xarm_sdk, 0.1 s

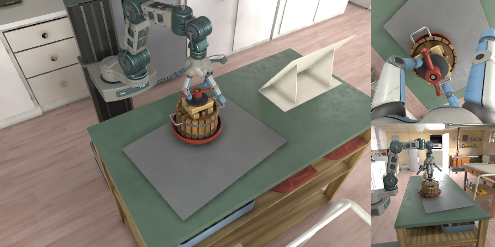R 563 179 1094, 1 0 -100, 29 -96 0, 75, tips 0 -47 158, 124 0 138, 0 47 157, -124 0 138. Base. Camera 1322 -326 1832, -60 36 -71, 52 86 -1
arm.set_servo_cartesian([563.0, 179.3, 1094.2, 179.9, -0.3, 16.6])
arm.set_gripper_position(398)
arm.move_thumb(0.0, -47.3, 157.7)
arm.move_index(124.3, 0.0, 137.9)
arm.move_middle(0.0, 46.8, 157.5)
arm.move_ring(-123.9, 0.0, 138.3)
base.move(0.0, 0.0, 0.0)

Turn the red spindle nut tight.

arm.set_servo_cartesian([562.6, 178.6, 1109.1, 179.8, -0.3, 26.6])
arm.set_gripper_position(399)
arm.move_thumb(0.0, -46.9, 157.7)
arm.move_index(123.9, 0.0, 137.6)
arm.move_middle(0.0, 46.9, 157.9)
arm.move_ring(-123.9, 0.0, 137.6)
